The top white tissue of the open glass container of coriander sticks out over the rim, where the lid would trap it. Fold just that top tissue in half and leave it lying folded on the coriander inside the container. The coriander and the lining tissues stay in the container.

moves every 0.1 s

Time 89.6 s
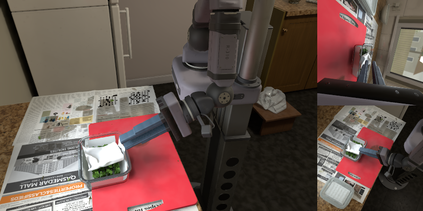C535 R479617370411540476462408489015e542520420

R492497493505500483500
R491502492504500483497
R490508491504500483500
R491514492504499485497
R493518494503499489500
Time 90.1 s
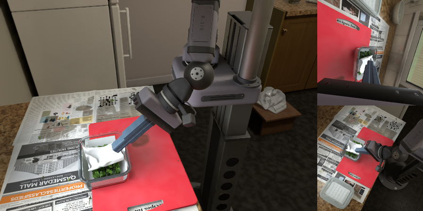C535 R473619366428566480436425482000e535515429

R496520497502500493500
R498520499
R499515500
R500509500
hold
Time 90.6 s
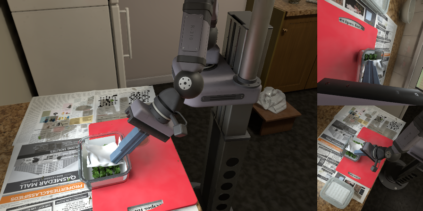C535 R472628365432571482432430481000e532518424

hold
hold
hold
hold
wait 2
R500501500
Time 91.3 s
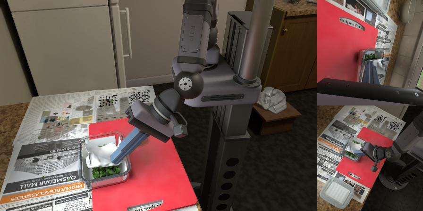C535 R472628365432571481432429481000e532518424

R500501500499500501500
R500499500
R500495500
R500488500
R498483500
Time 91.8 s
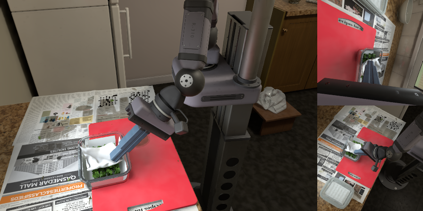C535 R472625365431570481432429481000e532517426

R494481499
R490482498
R485485498
R482490498500500499500
R481494498
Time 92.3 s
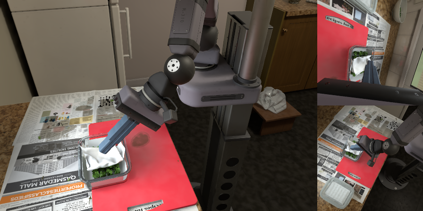C535 R465617364432571481432429481000e531515430

R482497498500501499500
R487500499
R492501499501500499500
R496500500
hold
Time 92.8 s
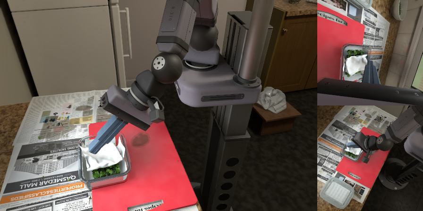C535 R460617364433572482431431481000e528515430

R500500500
hold
R500500500500500500507
R501500500500500498500
R501499501501500496516
R502498502502500493500
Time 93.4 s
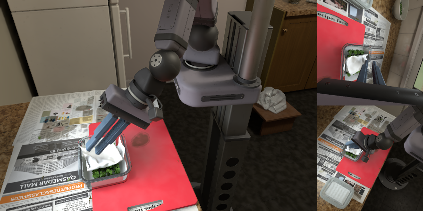C535 R460617364436575483428434480016e528515431

R503498502503500489513
R504498502503499486500
R504498501504499485514
R505499502505499484500
R506501502505498483511
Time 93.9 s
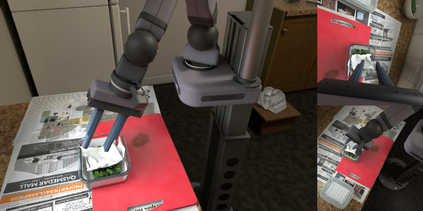C535 R462616365458590488414456475054e525515432

R505502502505497482500
R505503502506497482508
R505504502506497482500
R505506501505497482506
R504510501504497485500
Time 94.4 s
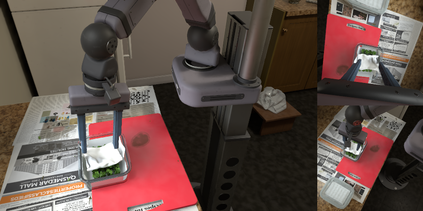C535 R465618366490599496406489467068e515521428

R503513501504497489500
R502515501503499493500
R500515500502500496500
R500512501501501498500
R500510501500503500505
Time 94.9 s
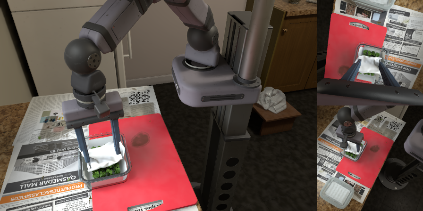C535 R465625367500600500406500466068e509527423

R501507500499506500500
R501506500500509500500
R500506500500510500500
R501506500500509500504
R501506501500507500500
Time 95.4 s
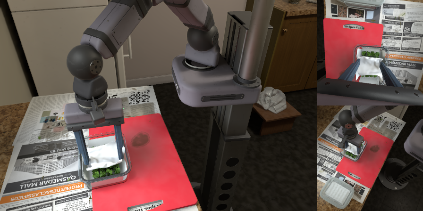C535 R466629367500600500402500481077e509528422

R501506500500504500500
R500506500
R500504500
R500502500
hold
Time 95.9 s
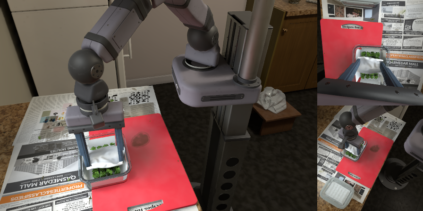C535 R466631367500600500401500483077e508529422

hold
R500497500
R500493500500501500500
R500486500
R500481501500500500497
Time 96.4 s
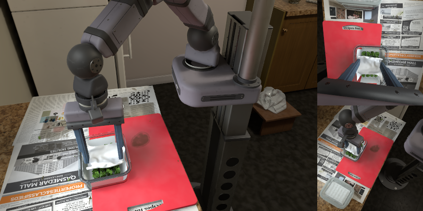C535 R466627367500600499401500484077e509528423

R499477503500498500500
R498477506500497500496
R496482511501496500500
R495488514501496500500
R495494513500497500500
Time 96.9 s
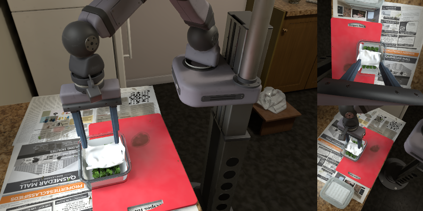C535 R464617372500600500402500478070e511524427

R497498509
R498500504500499500500
R499500501
hold
hold
R500503500
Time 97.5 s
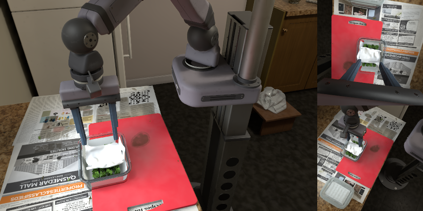C535 R463617374500600500403500477070e511522429

R500507500
R500510500501499500500
R500511501
R500512502500499500500
R500512503499499500504
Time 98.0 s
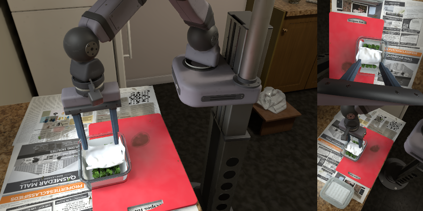C535 R463622374500600501403500476070e510524427

R500512504500499500500
R500513503500499500500
R500513502500499500500
R500511502500499500504
R500510502500499500500
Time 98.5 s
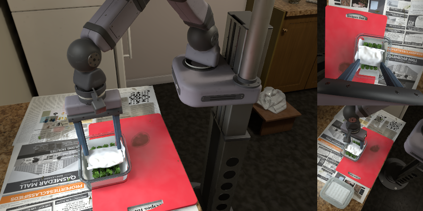C535 R463629375500600500403500474078e509525427

R499509502
R500506501
R500504500
hold
hold
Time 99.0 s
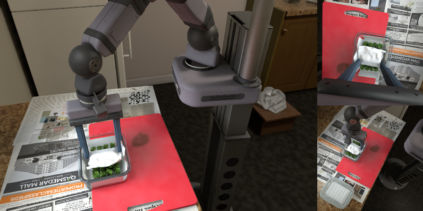C535 R463632376500600500404500474078e508525426

hold
R500497500
R500494500
R499489500
R499484500500500500504
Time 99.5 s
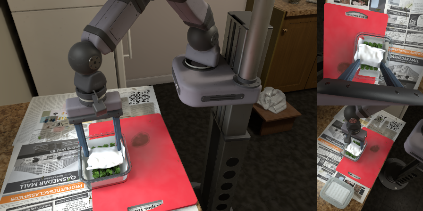C535 R463629376500600500404500474078e509525427

R500481500
R501480500
R501480499
R501483499
R501488499
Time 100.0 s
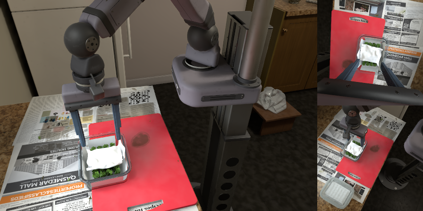C535 R463619376500600500404500474082e511522429

R501492499500500500503
hold
hold
hold
hold
hold
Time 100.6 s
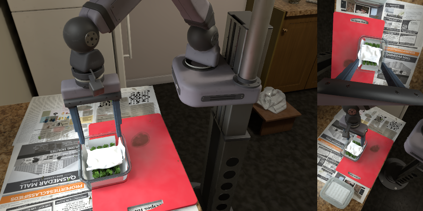C535 R463617375500600500404500474085e511521430

R501500498500500499497
R501501495500500499496
R502502489
R504503484500500500496
R505504480
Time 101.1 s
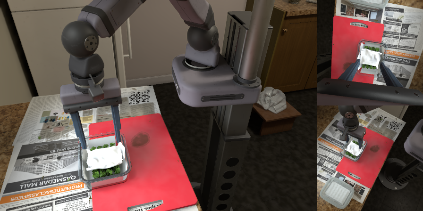C535 R465618370501600500404501474077e511524427

R506506479
R506508479
R505511481
R503515486
R502519491499499500497
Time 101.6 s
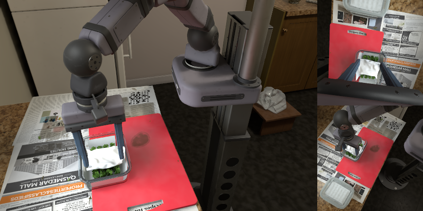C535 R467624361501600500404501473075e509530420

R501519496
R500518499
R500514500
R500509500
R500503500
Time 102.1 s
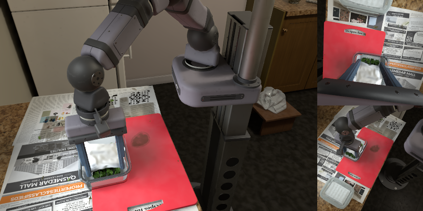C535 R467631360501600500404501473074e508532418

hold
hold
hold
hold
hold
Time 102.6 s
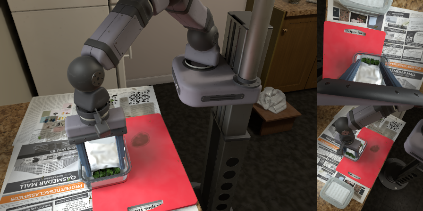C535 R467631360501600500404501473074e508532418

R500497500
R500494500500501500503
R500489499
R500484499501500501504
R499481500501500501500
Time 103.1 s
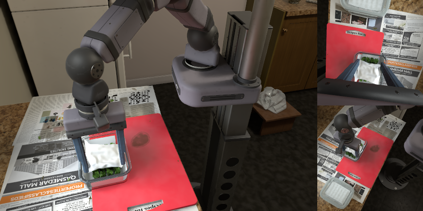C535 R467626360500600500404500473081e509531419

R500480502500501500504
R499480504
R499482504500500500500
R499488503
R500493502
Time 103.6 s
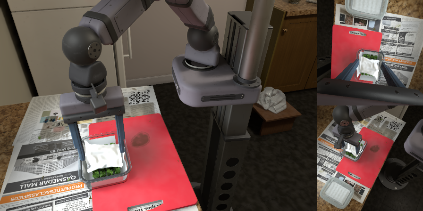C535 R467617361500600500403500474085e511528421

R500497501
hold
hold
hold
R499500503500500500497
R498500508500500500496
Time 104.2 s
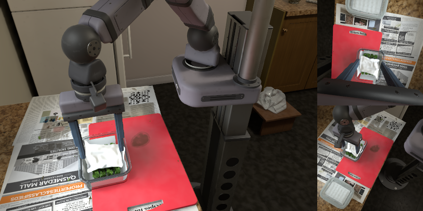C535 R467617362500600500403500474081e511527422

R495499516500501499496
R493499521500502499500
R492503524500502500496
R494508522
R496512514500500500496
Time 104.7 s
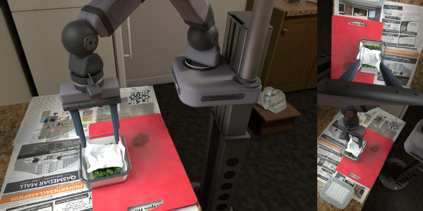C535 R464619373500600500403500476070e510523428

R498513506
R499514503
R500513502500499500504
R500513503500498500500
R500513503
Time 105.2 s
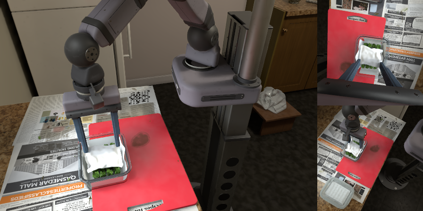C535 R463626375501600500403501474074e509524427

R500512503500499500500
R500511502500499500504
R500510502
R500509501
R500506501
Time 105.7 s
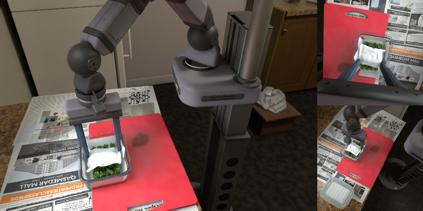C535 R463631376501600500404501473078e508525427

R500504500
hold
hold
hold
R500497500
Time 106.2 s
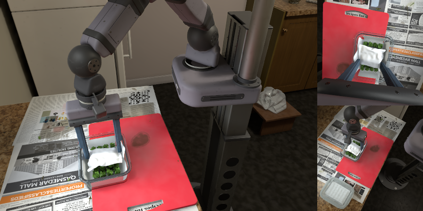C535 R463632376501600500404501473078e508526426

R500494500500500501500
R499489500
R500484500500500500503
R500481500500500500500
R500480500
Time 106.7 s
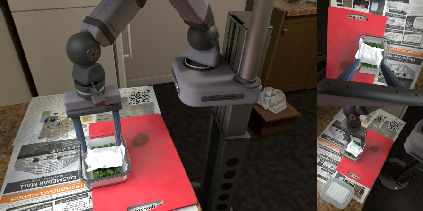C535 R463624376500600500404500473081e509523428

R501480499
R501482499500500500503
R501487499
R501492500
hold
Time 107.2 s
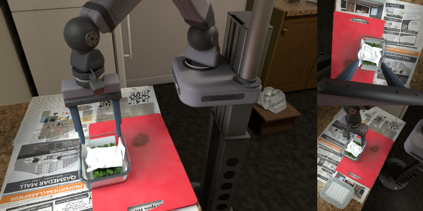C535 R463617376499600500404499473084e511521430

R500499500
hold
hold
R500497500499500501500
R501494501497500503500
R502487502494500505500
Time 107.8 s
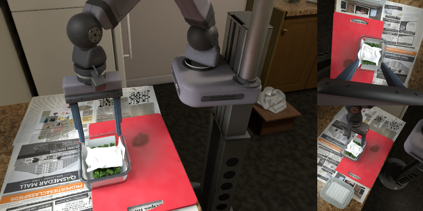C535 R464615376497600497404496473084e513520432

R503482503491500507500
R503480504489500509500
R504480505489500510500
R505482506489500510500
R506484506488500510500
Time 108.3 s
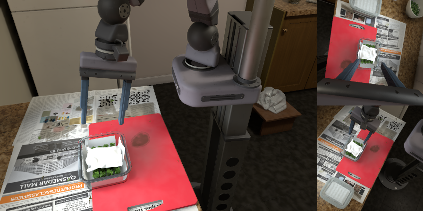C535 R466605378480595477406474476084e526510446

R506486507488500510500
R506487509489500510500
R506489508489500509500
R506491507490500508500
R505494506493500506500
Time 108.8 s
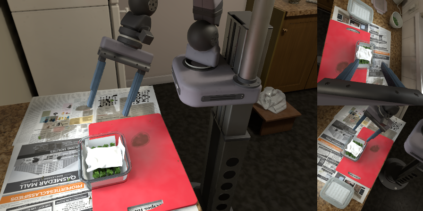C535 R469599382464583458413454484084e539506462

R503496504496500503500
R501498501
hold
R500500500500500500500
R500500500
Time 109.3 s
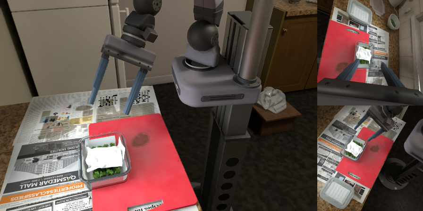C535 R470598383463582456413452485084e542506465

hold
hold
hold
hold
hold
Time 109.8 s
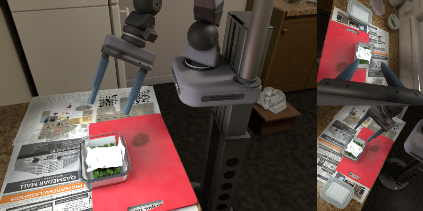C535 R470598383463582456413452485084e542506465

hold
hold
hold
hold
hold
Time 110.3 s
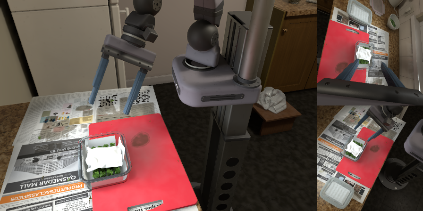C535 R470598383463582456413452485084e542506465

done
